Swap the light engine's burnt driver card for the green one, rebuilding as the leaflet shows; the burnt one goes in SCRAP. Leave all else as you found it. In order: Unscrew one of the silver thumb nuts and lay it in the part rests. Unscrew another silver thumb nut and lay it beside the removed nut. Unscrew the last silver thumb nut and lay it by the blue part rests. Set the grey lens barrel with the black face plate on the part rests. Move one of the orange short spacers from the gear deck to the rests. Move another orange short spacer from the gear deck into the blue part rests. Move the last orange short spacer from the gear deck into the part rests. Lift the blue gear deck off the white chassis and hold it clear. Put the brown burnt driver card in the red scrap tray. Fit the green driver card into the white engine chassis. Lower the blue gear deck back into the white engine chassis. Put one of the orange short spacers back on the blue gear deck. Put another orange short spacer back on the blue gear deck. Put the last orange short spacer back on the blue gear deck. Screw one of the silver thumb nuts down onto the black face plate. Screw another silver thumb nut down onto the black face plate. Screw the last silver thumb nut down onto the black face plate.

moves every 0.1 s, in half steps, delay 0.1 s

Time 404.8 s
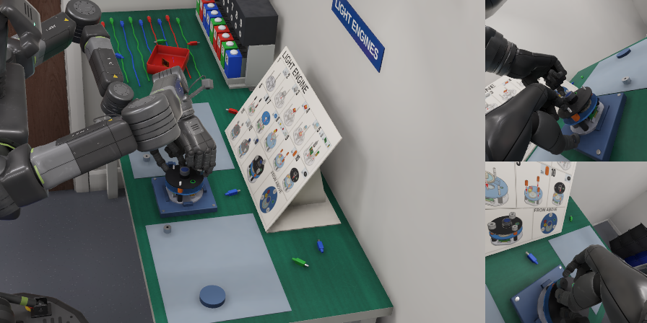C537 R497793623501600498573498432012t515528624i515566625m507543571r490541562l478540556e471723568 L480798630545584470430554546028t515483625i515423625m506456575r490460566l479461560e409752725

R499498498498426501500m500500502r500500502
R499498496501464502500
Rm500501502r500500501l501500501
R499498498500500500500r500499501
Rl501500501
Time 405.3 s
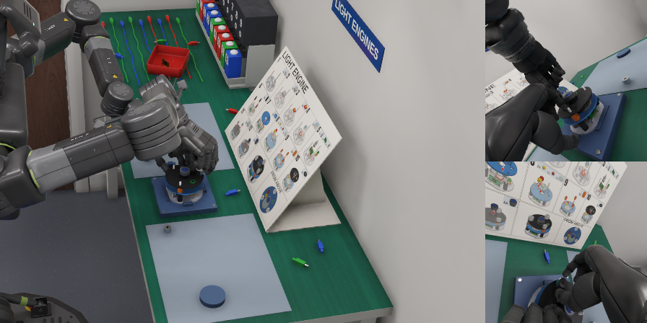C537 R497793623501600498595498468012t515528624i515566625m507543574r490541565l478540558e472720556 L480798630545584470430554546028t515483625i515423625m506456575r490460566l479461560e409752725

Rt500503500i500497500r500499501l500499501
R499498498t500505500i500496500
Li500505500
R498498501500502500500t500499500i500496500
Ri500496500
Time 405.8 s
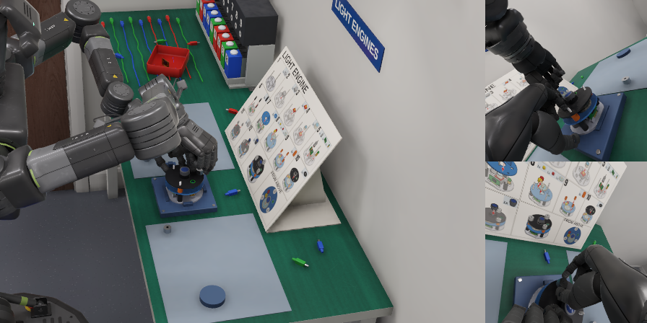C537 R497793623501600497595498468008t515531625i516563625m507544574r490540566l478539559e472720557 L480798630545584470430554546029t515483625i515423626m506456575r490460566l479461560e409752725

R499498498i500496500
R499500496500512500500t500504499i500497499
R499500496502546499500t501509498i501494498m500500498r500501498l501501498
R498500499501580498500t501513497i501490496m500500497r500500497e491514565
R498498501501598498500t501511497r500500497l501501497 Li501505499
